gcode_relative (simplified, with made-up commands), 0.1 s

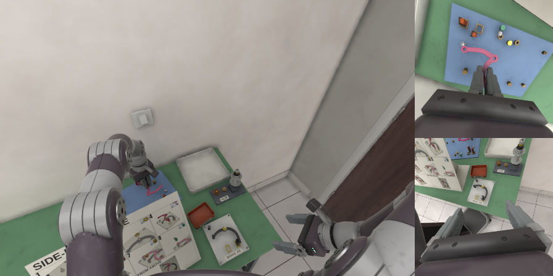R 266 -233 256, 36 55 -75, 79 -61 -7, 94. L 532 284 94, -7 -2 -100, -71 70 4, 10. Base. Camera 24 1 889, 72 1 -70, 1 -100 0

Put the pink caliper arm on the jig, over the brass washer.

T2 G91 G1 X-2.1 Y-10.7 Z3.8 A-0.5 B0.0 C3.7 S0.3
